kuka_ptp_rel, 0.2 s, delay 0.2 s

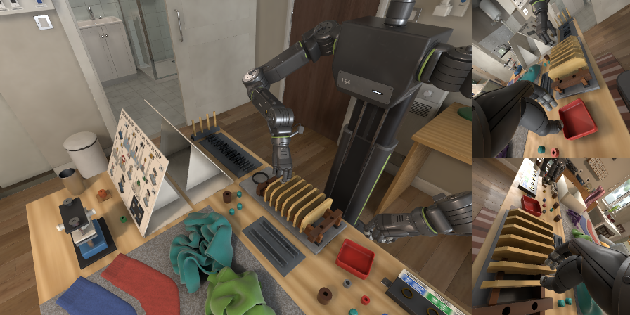R joints 50 34 -74 109 50 -62 11, 426 -23 131, -1 -9 -100, 52 85 -8, 20, tips 13 23 104, 20 55 106, 5 55 105, -8 34 55, -18 33 49. L joints 85 78 -115 106 115 -34 -56, 404 309 143, 0 -1 -100, -47 88 -1, 25, tips 13 -21 105, 20 -57 106, 6 -58 105, -9 -34 55, -18 -32 50. Torso joints 816. Base. Camera 917 368 734, -46 -61 -65, -79 61 -2

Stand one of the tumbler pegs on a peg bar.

R: PTP_REL {A1 -2.76, A2 6.86, A3 2.74, A4 2.21, A5 -1.42, A6 1.72, A7 4.61}
L: GRIP(24.8)
